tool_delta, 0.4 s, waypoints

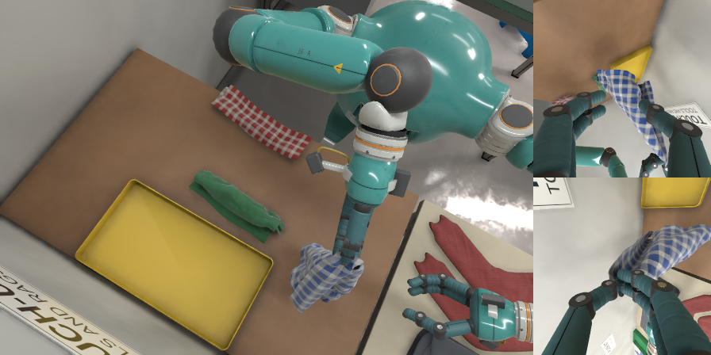R 144 469 50, -11 65 -75, 33 73 59, 0, tips 0 -4 146, 12 2 146, -12 4 147. L 315 635 -19, -83 53 18, -49 -52 -70, 45, tips 0 32 146, 12 -30 147, -12 -31 147. Base. Camera 1669, 6 95 32, 100 -7 0

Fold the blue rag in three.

R501511487495481483501t500528482i500482490m500479488 L496506513508492493501t500500500i500500500m500500500 B500500500
